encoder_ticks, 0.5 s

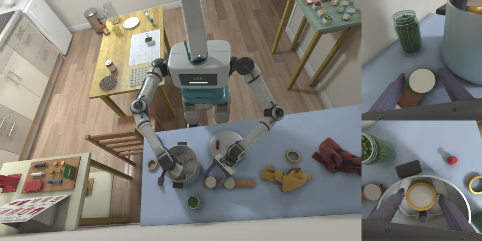R joints 95 11 -102 52 -79 85 62, 599 -104 133, 0 0 -100, -38 -93 0, 86. L joints 43 38 -59 90 -127 35 2, 613 86 31, 59 -54 -60, -67 -74 1, 83. Torso joints 366. Base. Camera 784 147 1161, -44 -23 -87, -15 97 -19
3134,2174,887,2639,1153,3012,2751,86,2536,2478,1372,3074,608,2445,2068,83,366,0,0,2048

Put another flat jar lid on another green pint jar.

3134,2174,887,2639,1154,3012,2751,86,2536,2478,1372,3074,608,2445,2068,58,366,0,0,2048
